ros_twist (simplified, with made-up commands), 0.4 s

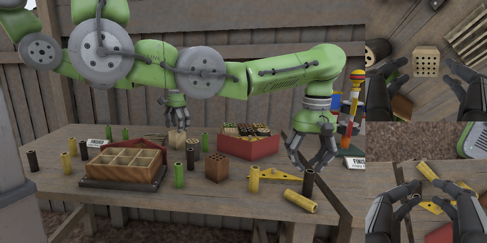R 422 -505 123, 0 0 -100, -40 92 0, 22, tips 18 -19 147, 18 19 146, -18 19 146, -18 -19 146. L 570 15 102, 0 0 -100, 34 94 0, 66, tips 18 41 147, 18 -41 147, -18 -41 146, -18 41 147. Base. Camera -198 -526 404, 80 53 -29, 55 -84 -2

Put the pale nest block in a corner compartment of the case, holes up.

right_twist: {linear: {x: 0.000, y: 0.000, z: 0.000}, angular: {x: 0.00, y: 0.00, z: 0.00}}
right_gripper: {position: 0.022}
right_thumb: {thumb_x: 0.000, thumb_y: 0.000, thumb_z: 0.000}
right_index: {index_x: 0.000, index_y: 0.000, index_z: 0.000}
right_middle: {middle_x: 0.000, middle_y: 0.000, middle_z: 0.000}
right_ring: {ring_x: 0.000, ring_y: 0.000, ring_z: 0.000}
left_twist: {linear: {x: 0.002, y: -0.002, z: -0.046}, angular: {x: 0.00, y: 0.00, z: 0.02}}
left_gripper: {position: 0.060}
left_thumb: {thumb_x: 0.000, thumb_y: -0.010, thumb_z: -0.001}
left_index: {index_x: 0.000, index_y: 0.011, index_z: 0.000}
left_middle: {middle_x: 0.000, middle_y: 0.011, middle_z: 0.000}
left_ring: {ring_x: 0.000, ring_y: -0.010, ring_z: -0.001}
cmd_vel: {linear: {x: 0.000, y: 0.000}, angular: {z: 0.000}}
